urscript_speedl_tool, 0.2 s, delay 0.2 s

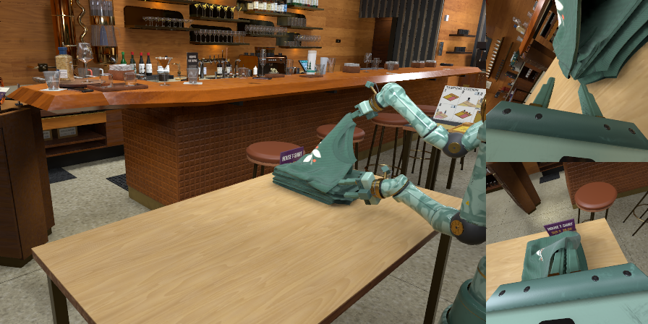R 455 296 1609, -57 57 60, 72 -1 70, 2. L 388 507 1331, -66 29 69, 47 88 9, 46. Base. Camera 597, 1 30 95, 100 -3 0

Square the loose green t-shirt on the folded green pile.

speedl(in_tool([0.000, 0.000, 0.000, 0.00, 0.00, 0.00]), a=5) # right
rq_move(255) # right
speedl(in_tool([0.096, -0.013, -0.009, 0.08, 0.03, -0.28]), a=5) # left
rq_move(147) # left
set_base([0.000, 0.000, 0.00])
